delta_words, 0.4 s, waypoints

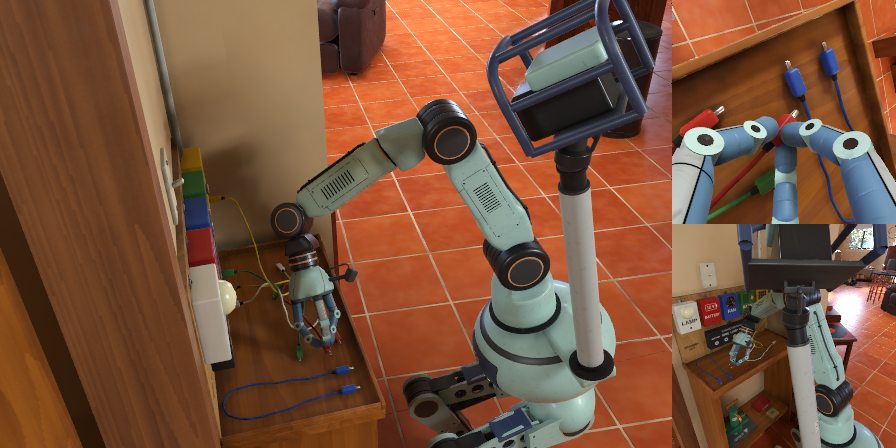R -72 919 968, 21 82 -53, -66 -28 -70, 6, tips 0 -14 147, 5 3 144, -10 8 147. Base. Camera 966, -3 55 83, 100 5 0

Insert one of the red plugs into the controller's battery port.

R up 8 cw 1 tipleft 1 close 6t500511494i496498498m511488491
